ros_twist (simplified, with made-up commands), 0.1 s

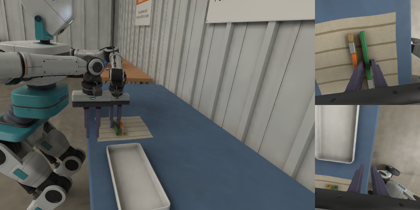R 376 -331 92, 0 0 -100, -96 -29 0, 22. L 424 -86 16, 0 0 -100, -96 -29 0, 22. Base. Camera 547 -992 465, 9 94 -33, 99 -5 11

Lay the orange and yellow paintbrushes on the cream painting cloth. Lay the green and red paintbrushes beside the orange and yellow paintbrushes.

right_twist: {linear: {x: 0.000, y: 0.000, z: 0.000}, angular: {x: 0.00, y: 0.00, z: 0.00}}
right_gripper: {position: 0.022}
left_twist: {linear: {x: 0.000, y: -0.001, z: 0.038}, angular: {x: 0.00, y: 0.00, z: 0.00}}
left_gripper: {position: 0.028}
cmd_vel: {linear: {x: 0.000, y: 0.000}, angular: {z: 0.00}}
